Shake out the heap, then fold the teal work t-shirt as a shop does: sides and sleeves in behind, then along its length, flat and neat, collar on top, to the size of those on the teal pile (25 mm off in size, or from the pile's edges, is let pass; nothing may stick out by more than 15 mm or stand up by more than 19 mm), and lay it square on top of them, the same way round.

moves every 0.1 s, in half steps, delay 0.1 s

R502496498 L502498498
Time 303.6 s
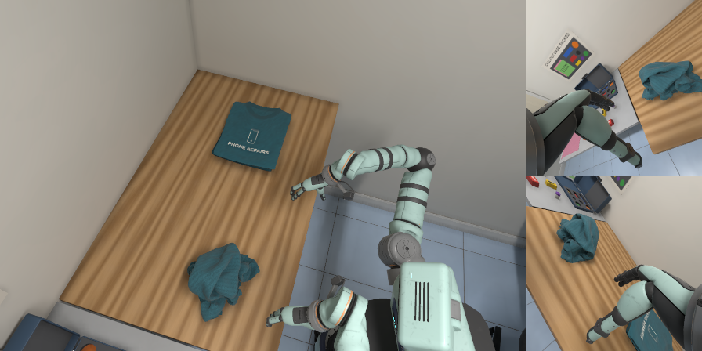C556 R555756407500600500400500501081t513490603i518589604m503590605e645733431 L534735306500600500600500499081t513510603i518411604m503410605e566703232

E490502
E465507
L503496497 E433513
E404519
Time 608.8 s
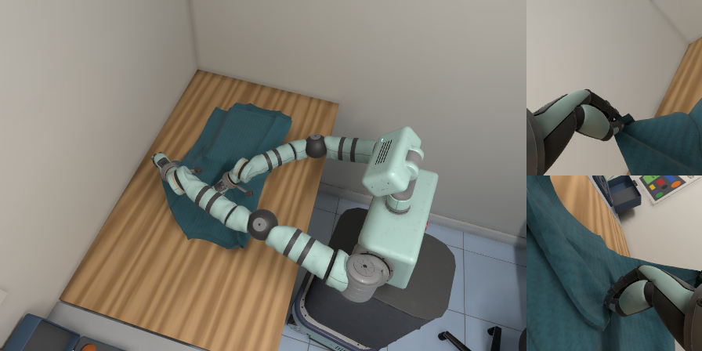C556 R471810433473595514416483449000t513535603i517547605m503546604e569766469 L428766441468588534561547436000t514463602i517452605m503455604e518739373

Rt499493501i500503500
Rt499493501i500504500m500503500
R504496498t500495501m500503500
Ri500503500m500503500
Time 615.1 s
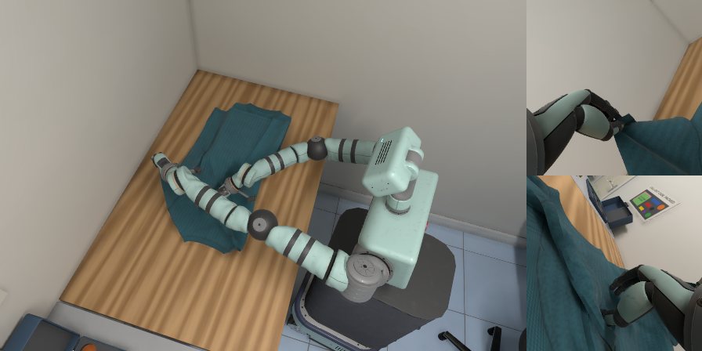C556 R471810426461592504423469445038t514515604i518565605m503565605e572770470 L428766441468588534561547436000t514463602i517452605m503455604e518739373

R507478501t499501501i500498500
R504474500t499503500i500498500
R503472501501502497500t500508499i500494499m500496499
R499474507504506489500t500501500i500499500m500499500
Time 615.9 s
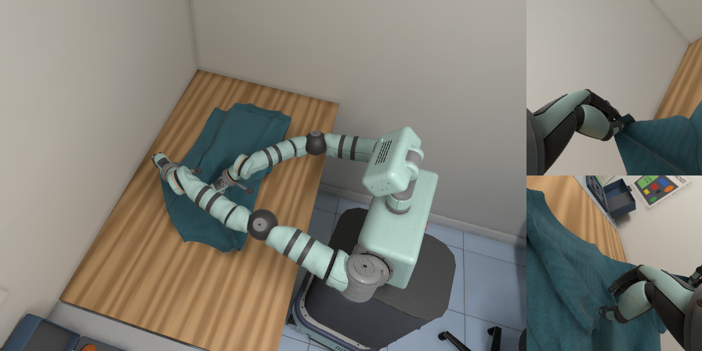C556 R470801432479597513413488452026t513521604i518560605m503560605e567760468 L428766441468588534561547436000t514463602i517452605m503455604e518739373

R499478521510512475500t500499500i500499500m500499500
R502484513506508486500
hold
hold
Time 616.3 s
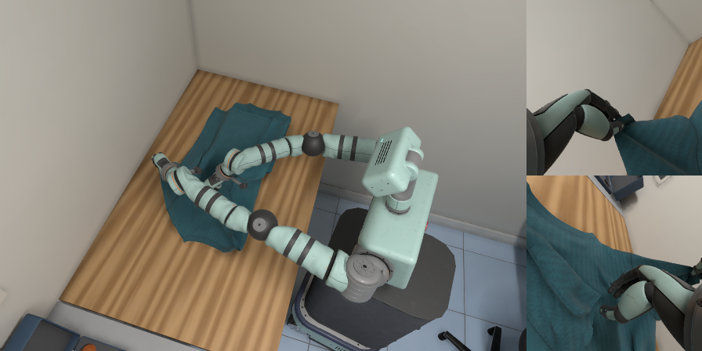C556 R470799435491598519410500457025t513521604i518558605m503559605e564755463 L428766441468588534561547436000t514463602i517452605m503455604e518739373

R504496500500500500500
hold
R504496498500502500500t500499500i500501500
R501500497499512498500
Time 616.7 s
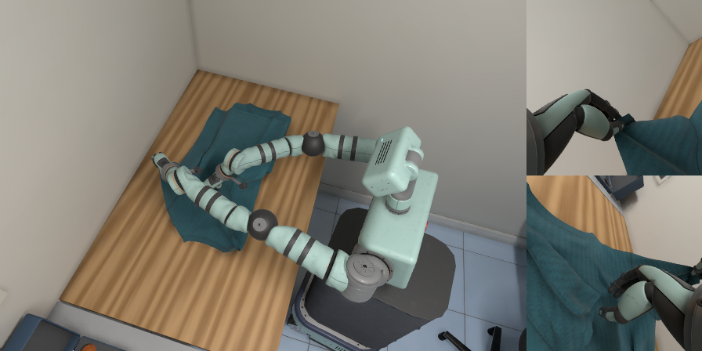C556 R470799435491598519410500457026t513520604i518559605m503559605e564755462 L428766441468588534561547436000t514463602i517452605m503455604e518739373

R499504498498522496500t500498500i500502500m500501500
R497506499497528495500t500499500i500501500
R496508497496528495500t500499500i500501500m500502500
R499506498497526495500t500499500i500501500
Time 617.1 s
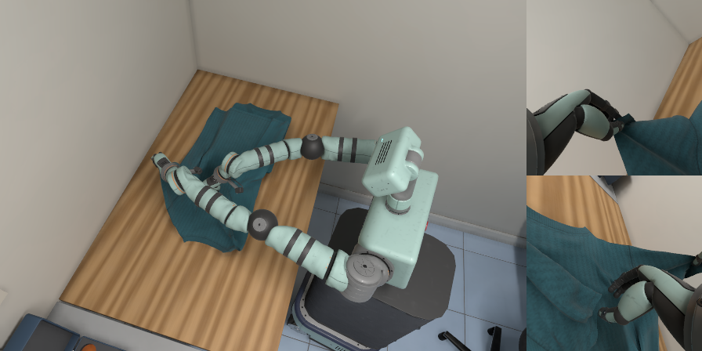C556 R469801434499599517403503475029t512519604i518560605m503560605e562754456 L428766441468588534561547436000t514463602i517452605m503455604e518739373

R499506498497526495500
R499506498497528495500t500499500i500501500
R499504498498526496500
R502502499499516498500
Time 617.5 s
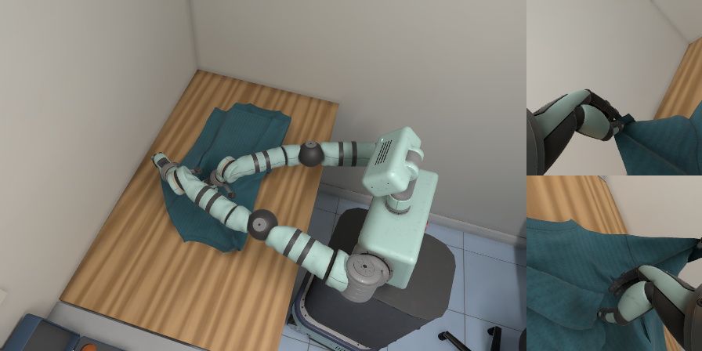C556 R467803434506599514400507495031t512518604i518561605m503561605e560752446 L428766441468588534561547436000t514463602i517452605m503455604e518739373

hold
hold
hold
hold
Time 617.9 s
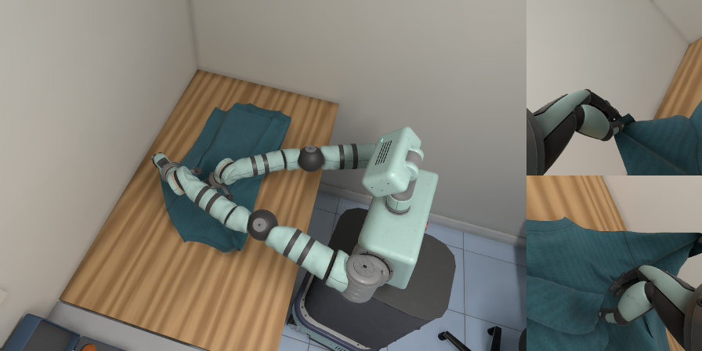C556 R467803434507599514400507498031t512518604i518561605m503561605e560751443 L428766441468588534561547436000t514463602i517452605m503455604e518739373

R501502497506488508500t500501500i500499500m500499500
R492510493511476514500t501503500i500497500
R488512494513472518500t501510499i500493499m500497500
R488512494511474519500t500502500i500498500m501500500
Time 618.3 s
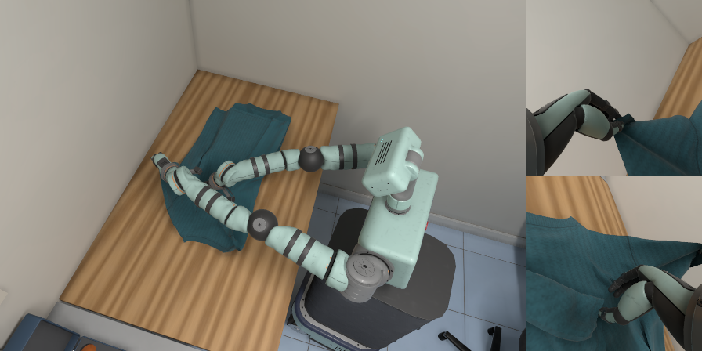C556 R465805433498598520401501486028t513519604i518559605m503560605e560753444 L428766441468588534561547436000t514463602i517452605m503455604e518739373

R496514497507484510500t500499500i500501500m500499500
R504514498502496504500
R509514500
R509514500
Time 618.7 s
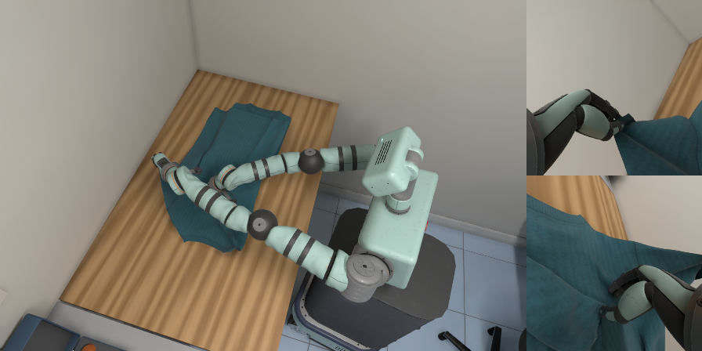C556 R462810433489597524403495477026t513520604i518559605m503559605e561756443 L427766441468588534561547436000t514463602i517452605m503455604e518739373

R509506500
hold
hold
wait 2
R510496502t500502500i500497500m500498500
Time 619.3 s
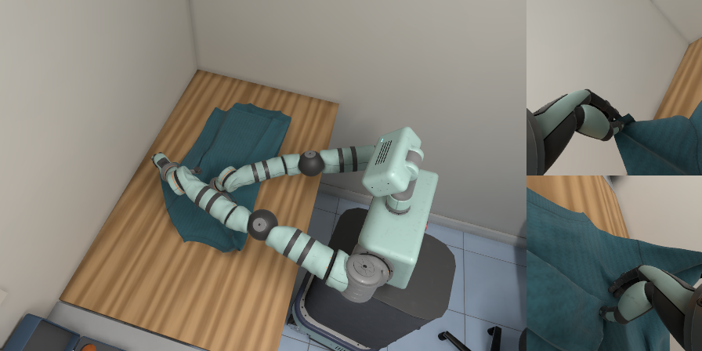C556 R462811432489597524403495477026t513520604i518559605m503559605e561757442 L428766441468588534561547436000t514463602i517452605m503455604e518739373

R512496503t500506499i500496499
R514496502t501514497i500491498m500496499
R514496502t502519494i500488496m501494498
R512494503t502516495i500490497m501494498
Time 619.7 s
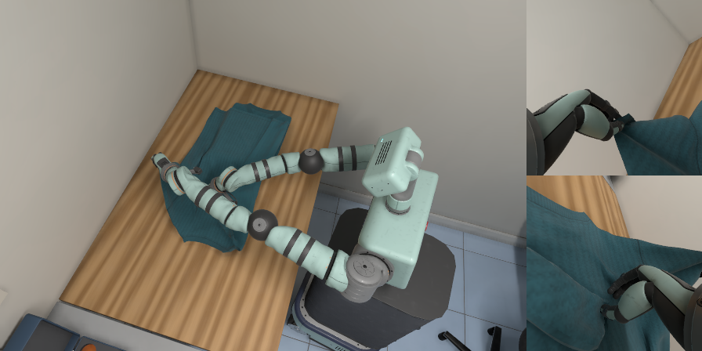C556 R463811433489597524403495477017t513526603i518554604m503557605e561757445 L428766441468588534561547436000t514463602i517452605m503455604e518739373

R512494501t499492503i500504502m500500501
R512494501t499492504i500505503m500499502
R512494501t499488504i500507503m500498502e499494507
R512494501i500504501m500496501
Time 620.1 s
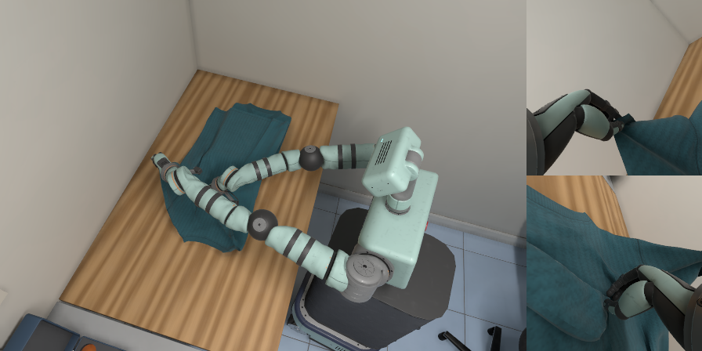C556 R464811433489597524403495477011t513529604i518553605m504553605e562757450 L428766441468588534561547436000t514463602i517452605m503455604e518739373

R510492502m500495500
R509492500t500498500m500494500
R509492500m500494500
Rm500494500
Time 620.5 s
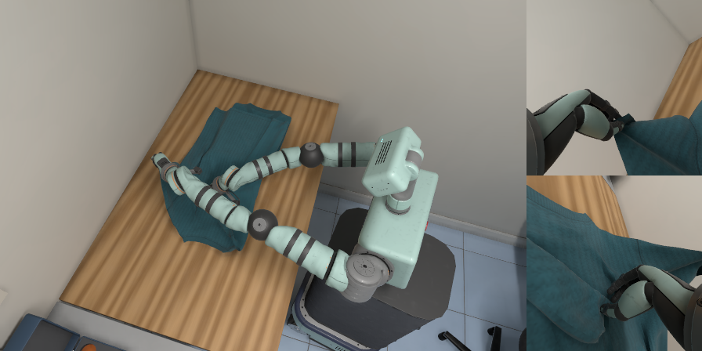C556 R465810433489597524403495477014t513524605i518556606m504547606e562757452 L428766441468588534561547436000t514463602i517452605m503455604e518739373

Rm500494500
Rm500494500
Rt500505499i500496499m500499499
Rt501514496i500490497m500497497
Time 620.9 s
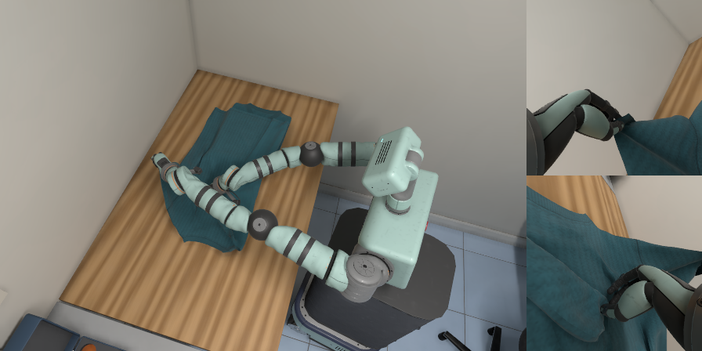C556 R465810433489597524403495477011t513524604i518556606m504540606e562757452 L428766441468588534561547436000t514463602i517452605m503455604e518739373

Rt502520493i499486496m500496496
Rt502518493i499489496m500495497
Rt501512496
R507494501t501511496i500492497
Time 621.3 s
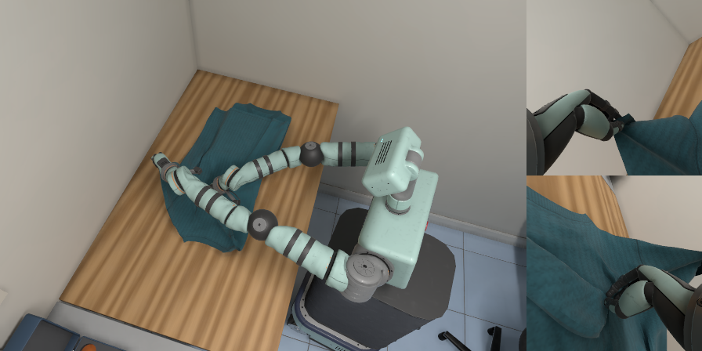C556 R465810433489597524403495477000t514536601i517547604m504537603e562757452 L428766441468588534561547436000t514463602i517452605m503455604e518739373

R509494500i500491497m501497499
Rt501511495m501496499
hold
Rt501512495i499490496
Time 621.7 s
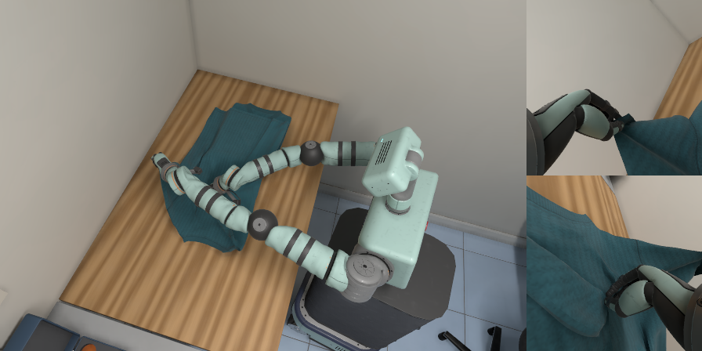C556 R466810433489597524403495477000t514536602i518548604m504536603e562757453 L428766441468588534561547436000t514463602i517452605m503455604e518739373

hold
R506492499
R507480497498498501500m499497498
R507468492499496503500
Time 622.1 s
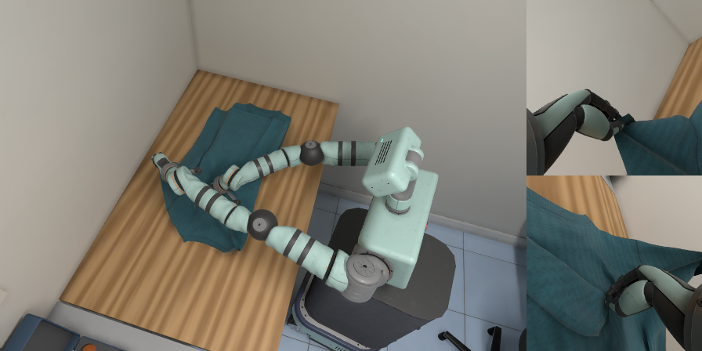C556 R466808433489597523403495476000t514537602i518548604m504535603e562757454 L427766441468588534561547436000t514463602i517452605m503455604e518739373

R507464492499496503500i499489496
R506464490497496504500t501513495m501497499
R506466490
R507470492498498501500i500488496
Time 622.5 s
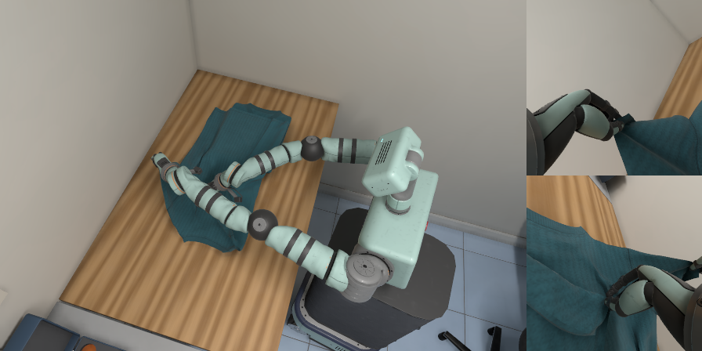C556 R466801431486597522404492474000t513537602i517548605m503534603e562754457 L428766441468588534561547436000t514463602i517452605m503455604e518739373

R506482495498498501500
hold
R504496500t501514494i499487495
hold
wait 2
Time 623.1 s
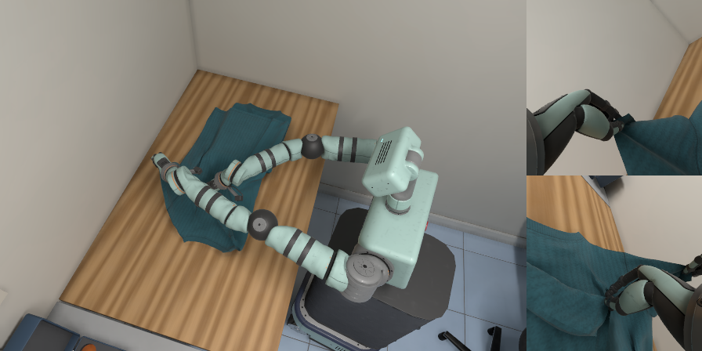C556 R466799430486597521404492473000t514537603i518548605m504534603e562753458 L428766441468588534561547436000t514463602i517452605m503455604e518739373

R505516506
R506534513
R504540513
R505536511
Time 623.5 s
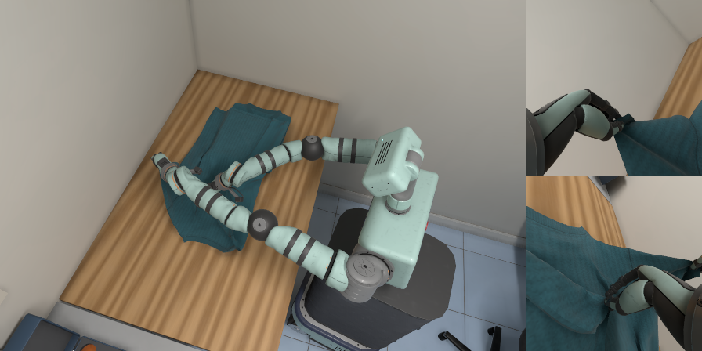C556 R467805432486597521404492473000t514537603i518548605m504534603e563755458 L428766441468588534561547436000t514463602i517452605m503455604e518739373

R505520506t501509496i499490496m500501500
Rt500500499i499496499m500509502
Rt499493502i500501500m499511502
Rt499492502m499511502
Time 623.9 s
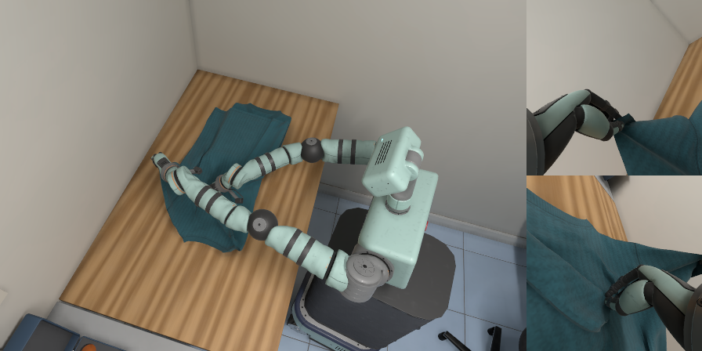C556 R467809433486597521404492473000t513536603i518548605m503540604e563758458 L428766441468588534561547436000t514463602i517452605m503455604e518739373

R504496500t499492502m500509501
Rt500496501
Rt500499500
Rt500499500i500502500m500504500
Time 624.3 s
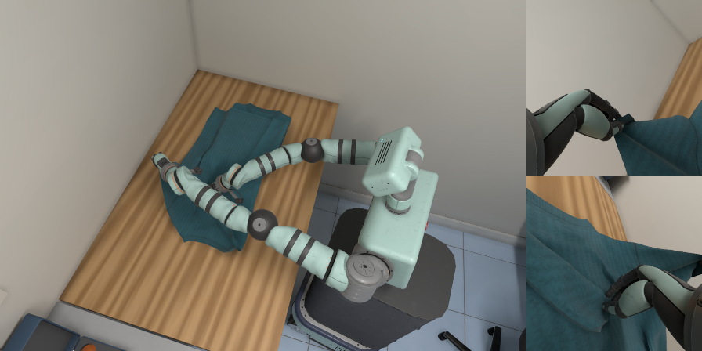C556 R467809433486597521404492473007t512529605i518549605m503548605e563758458 L428766441468588534561547436000t514463602i517452605m503455604e518739373

Rt500498500i500503500m500504500
R504494500
R502494499t500495500i500505500m500505500
hold
hold
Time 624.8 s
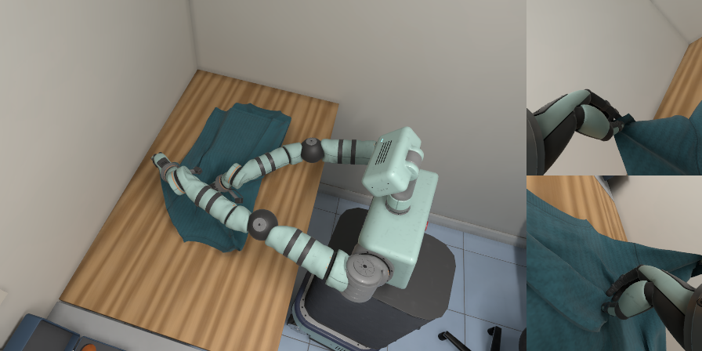C556 R466809433486597521404492473013t512527605i518552605m503553605e563758457 L428766441468588534561547436000t514463602i517452605m503455604e518739373

hold
hold
R505494502t500498500i500502500m500502500
R508482503495492504500t500497500i500503500m500503500
R512470503493484508500i500502500m500502500
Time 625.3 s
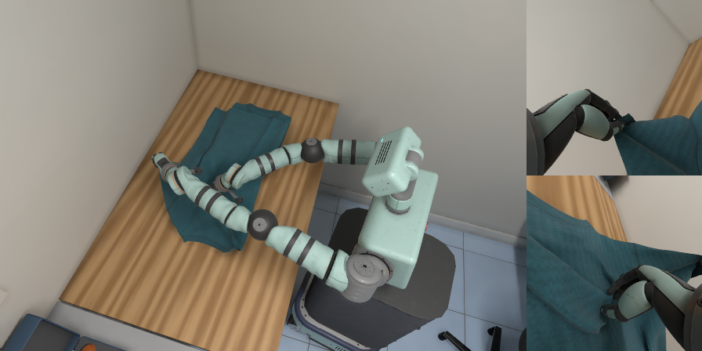C556 R466808433485597520404491472021t512523605i518556605m503556605e564758459 L428766441468588534561547436000t514463602i517452605m503455604e518739373

R515466504494482510500t500496500i500504500m500504500
R516468506492482511500t501498500i500502500m500502500
R520476508491478509500t501496500i500503500m500503500
R523486511490476507500t500498500
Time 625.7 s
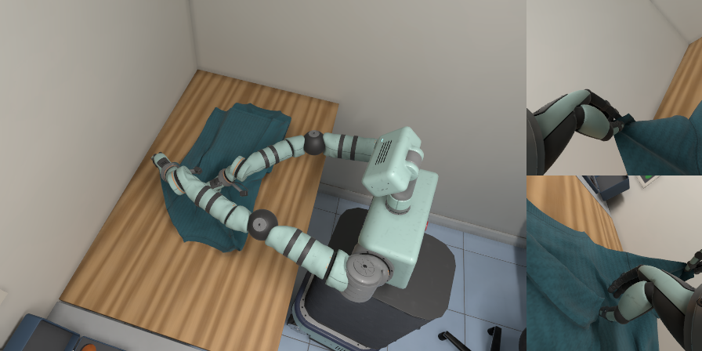C556 R468802433477596513409483462027t512520605i518559605m503560605e566758467 L428766441468588534561547436000t514463602i517452605m503455604e518739373

R526490512490476507500t500497500i500503500m500502500
R524490513490478507500i500502500
R515492508e511502517
R507496501498496501500
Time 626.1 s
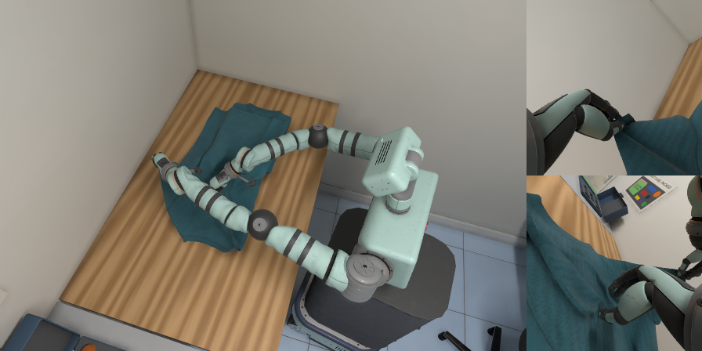C556 R473800436470595501419475447033t513517605i518562605m503562605e572760478 L428766441468588534561547436000t514463602i517452605m503455604e518739373

hold
hold
hold
R504496500
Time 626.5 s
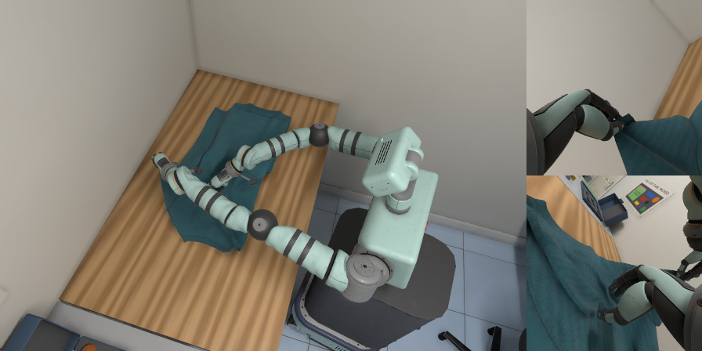C556 R473800436469595500419474447033t513516605i518562605m503562605e572760478 L428766441468588534561547436000t514463602i517452605m503455604e518739373

R510502497502498499500t500501500i500499500m500499500
R520512495503494496500
R525518492502492495500t500503500m501500500
R527520491504492494500t501509498i500495499m500498499
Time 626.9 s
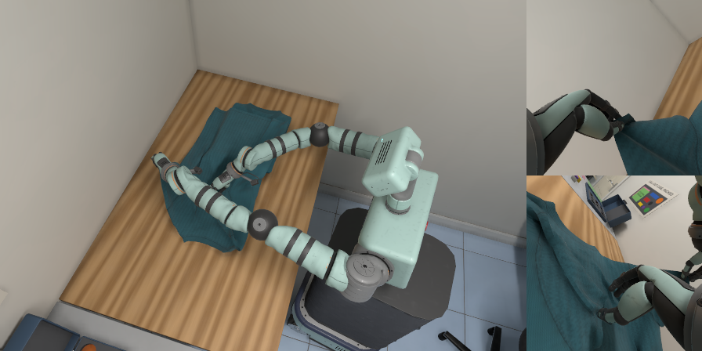C556 R476803435472596501421477443031t513518605i518562605m503561605e573761479 L428766441468588534561547436000t514463602i517452605m503455604e518739373

R523520493503494496500t500503500i500498500m500499500
R513518496502496499500t500509498i499494499m500497500
R506518499t499497501i500501501m500499501
R504518498
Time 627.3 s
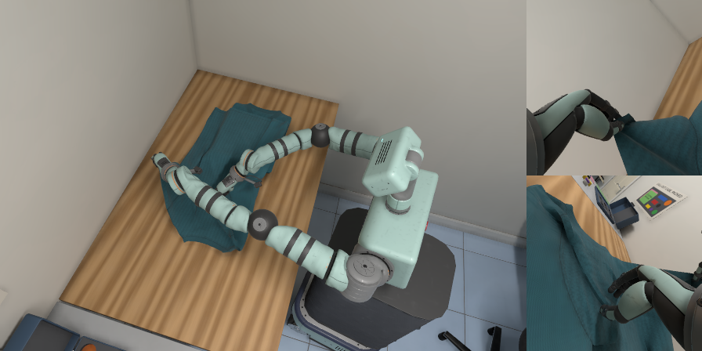C556 R479808434473596501422479440021t513524604i517557605m503559605e574764479 L428766441468588534561547436000t514463602i517452605m503455604e518739373

R502512499
R502504499t500497500i500501500
hold
hold
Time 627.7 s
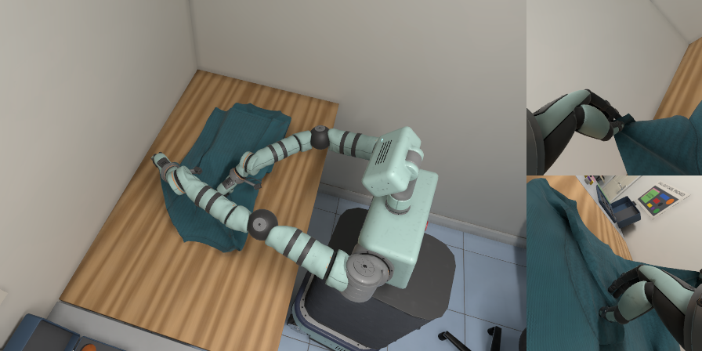C556 R478810434473596501422479440028t512519604i518560606m503559605e574765479 L428766441468588534561547436000t514463602i517452605m503455604e518739373

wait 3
R502496499
hold
hold
Rt500502500i500498500m500498500
Rt501507499i500494499m500497499
Rt501515496i500489497m500495498
Rt502518495i499488496m500494498
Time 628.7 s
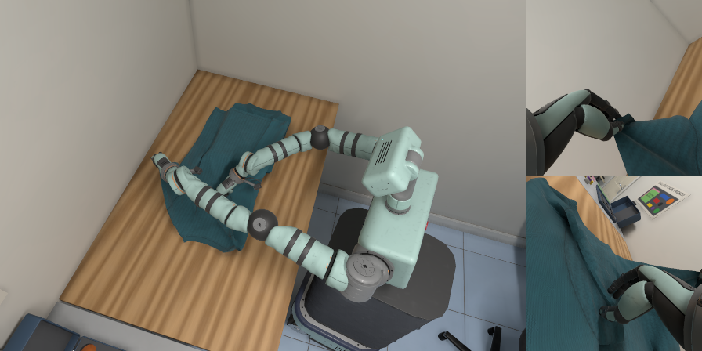C556 R478810434473596501422479440017t513525603i518554604m503556604e574765478 L428766441468588534561547436000t514463602i517452605m503455604e518739373

Rt501514496m500495499
Rt501509497i500494498m500496499
Rt501506498i500495499m500496499
Rt501507498i500494499
Rm500497500
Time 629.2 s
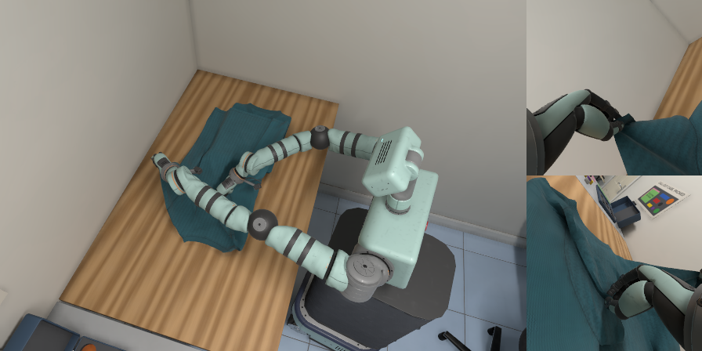C556 R478810434473596501422479440001t514536601i517548603m503550603e574765478 L428766441468588534561547436000t514463602i517452605m503455604e518739373

Rt501509497i500492498m500497500
Rm500497500
Rt501510496i500491497m500497500
R504494498t501511496i499490497m500497500
hold
R502494499t501512495i499490496m500498499
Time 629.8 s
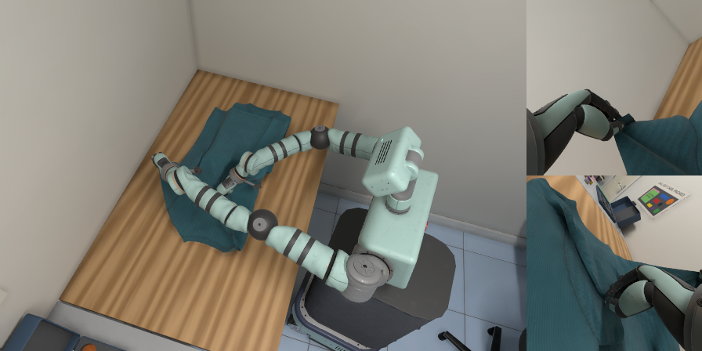C556 R478810434473596501422479440000t514536602i518547604m503545603e574765479 L428766441468588534561547436000t514463602i517452605m503455604e518739373

R502494499t501513495i499489496m500498500
R504494498
hold
Rt501514494i500488495m501498499
Ri500487495
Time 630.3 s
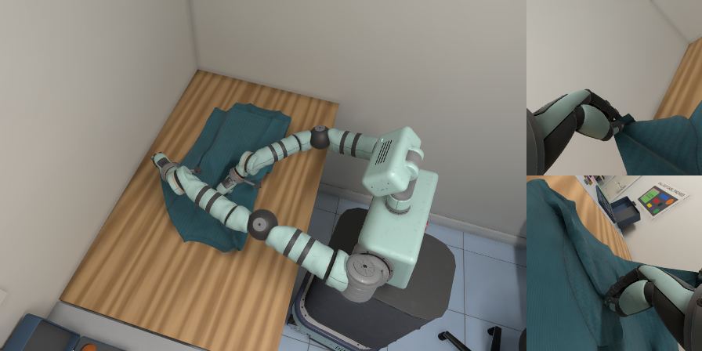C556 R478810434473596501422479440000t514536603i517547605m503543603e574765479 L428766441468588534561547436000t514463602i517452605m503455604e518739373

Rm500498499
Rt501514494
hold
Rm500498499
R501488497
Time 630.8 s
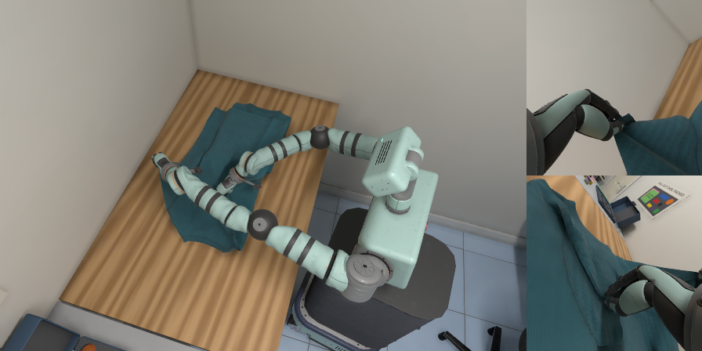C556 R478810434473596501422479440000t514536603i519546605m503543603e574765479 L428766441468588534561547436000t514463602i517452605m503455604e518739373

R496474491502502499500t501514494
R492464484504504498500
R490460480504504500500
R490458480504504500500
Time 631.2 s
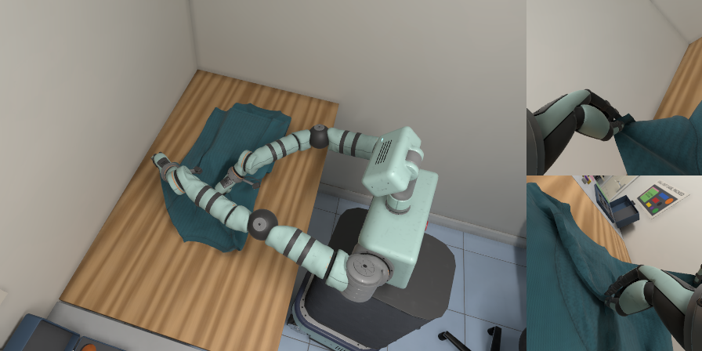C556 R476804432474597503421481441000t513537603i519546605m503543603e571761476 L428766441468588534561547436000t514463602i517452605m503455604e518739373

R489458483504504500500
R493466486504502500500m501497499
R498480492
Rt502514493
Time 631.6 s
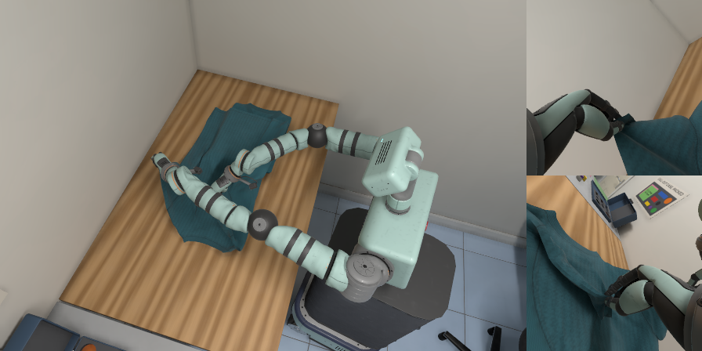C556 R474797429474596507420483442000t513537603i519546605m504543603e569756473 L428766441468588534561547436000t514463602i517452605m503455604e518739373

Rm500497499
hold
hold
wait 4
R487496486503504505500
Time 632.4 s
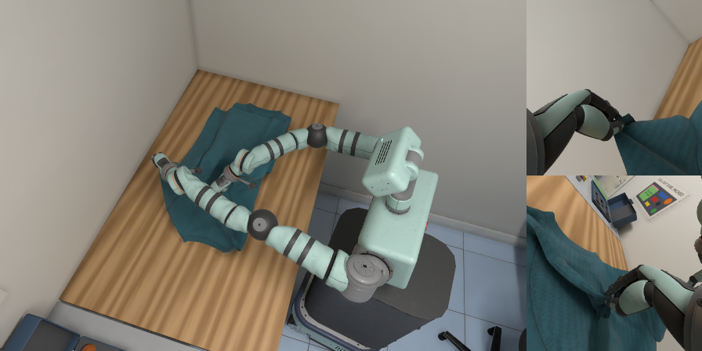C556 R474797429474596507420483442000t513537603i519546605m504543603e569756474 L428766441468588534561547436000t514463602i517452605m503455604e518739373

R471496472505506511500
R466498467506506513500
R467498469503508512500
R473506477503506512500
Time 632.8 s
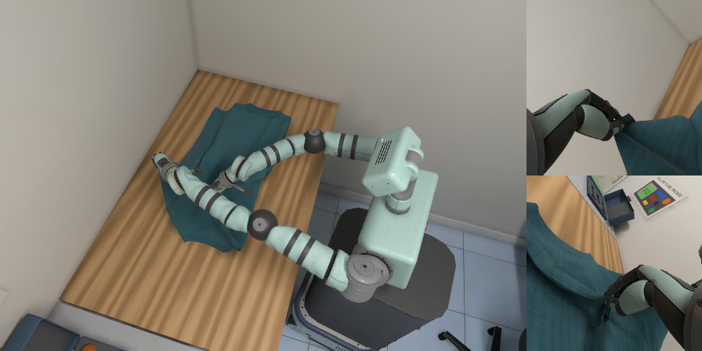C556 R466797423467594512419479446000t513537603i519546605m504543603e565756464 L427766441468588534561547436000t514463602i517452605m503455604e518739373

R480516487503506512500
R485522492502506513500
R486522494502504513500
R486522494503504512500
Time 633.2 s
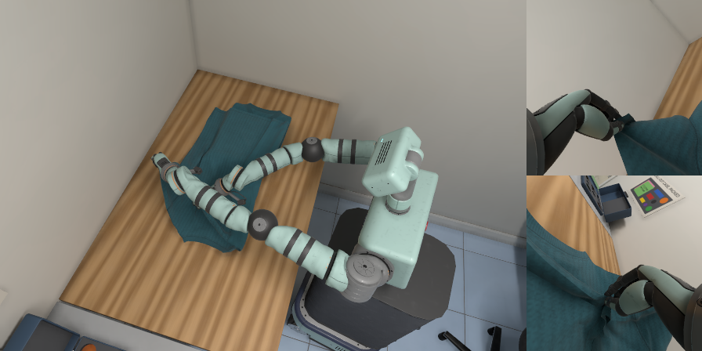C556 R461802421460591515419472449000t513537603i519546605m504543603e564760457 L428766441468588534561547436000t514463602i517452605m503455604e518739373

R488520493503504510500
R495510494501504506500
hold
hold
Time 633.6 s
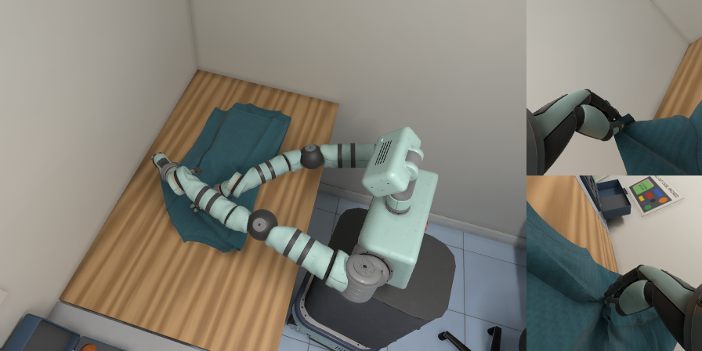C556 R458805420456588517419469450000t513537603i519546605m504543603e563761453 L427766441468588534561547436000t514463602i517452605m503455604e518739373

hold
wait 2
R507496501
hold
hold
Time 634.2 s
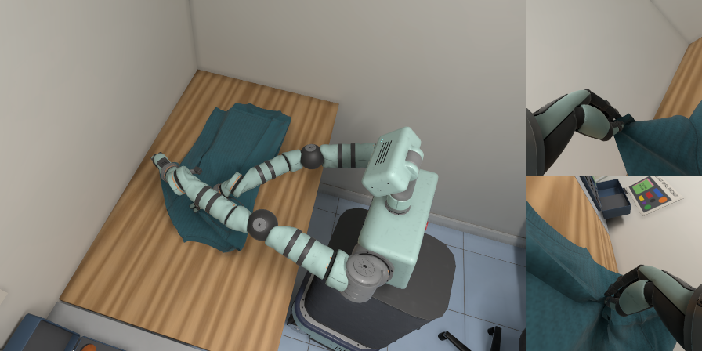C556 R458805420456588517419469450000t513537603i519546605m504543603e563762453 L428766441468588534561547436000t514463602i517452605m503455604e518739373

hold
R502506495501502506500
R499516489501502515500
R498520487500504518500
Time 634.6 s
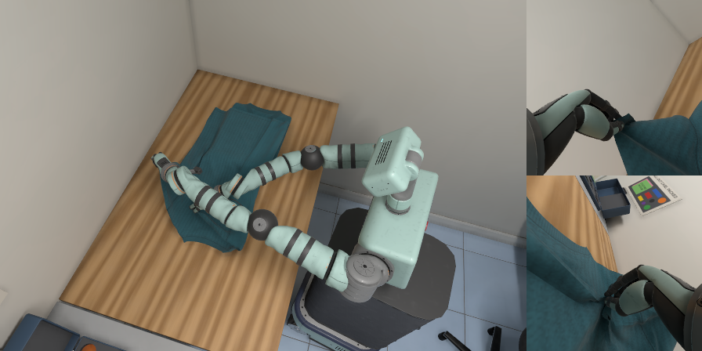C556 R457807419452586518420465451000t513537603i519546605m504543603e564764452 L428766441468588534561547436000t514463602i517452605m503455604e518739373

R498518487501502515500t502514494
R500508491500500509500t501510496i498491496m500499499
R502500495t500499500i498498499m500504501
R503496496t500492502i499504501m500507502
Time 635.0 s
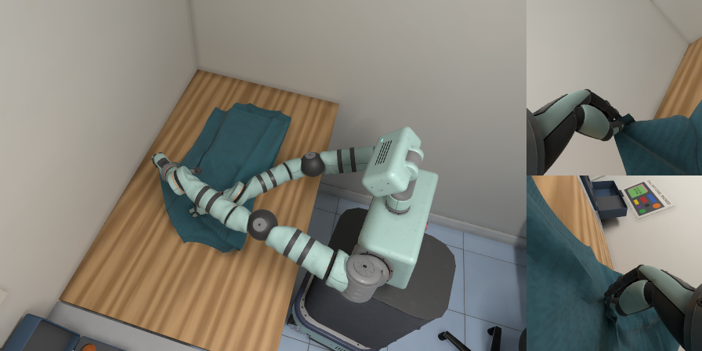C556 R456810417446582518422460452000t513537603i519546605m504544604e564768448 L428766441468588534561547436000t514463602i517452605m503455604e518739373

R503496496t500492502i499504500
R503496496t501489502i499507500m500508501
R503494496t500495501i500503500m500503500
R503492492t500495500i500504500m500504500
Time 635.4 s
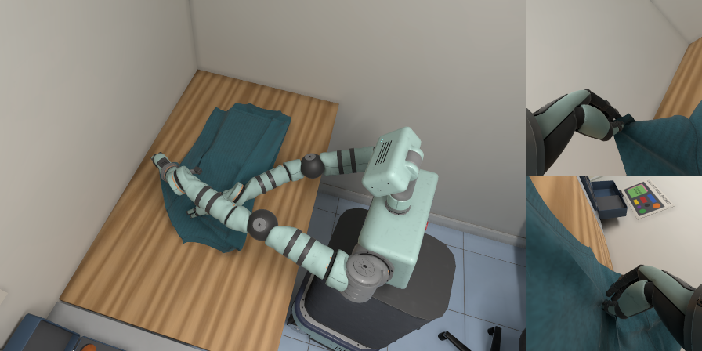C556 R455810416446582518422460452011t513528605i517551605m504551605e564767447 L428766441468588534561547436000t514463602i517452605m503455604e518739373

R503492488t500498500
R502492486t500497500i500503500m500503500e495486476
R503490488e495482480
R511474495498502496500t500497500i500503500m500503500
